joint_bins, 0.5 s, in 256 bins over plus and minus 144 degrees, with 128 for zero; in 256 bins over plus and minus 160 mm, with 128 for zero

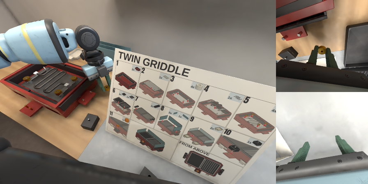R joints 138 106 -92 134 97 -105 -136, 282 -462 113, 1 0 -100, -26 -97 0, 80. L joints 124 45 -97 97 105 -84 -81, 509 212 56, -14 -15 -98, 75 -66 0, 23. Torso joints 379. Base. Head 10 50. Camera 200 13 427, 63 11 -77, 17 -98 0

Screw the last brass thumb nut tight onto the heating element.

128 128 128 128 128 128 128 186 135 138 130 129 132 121 135 0 128 128 128 128 128 128
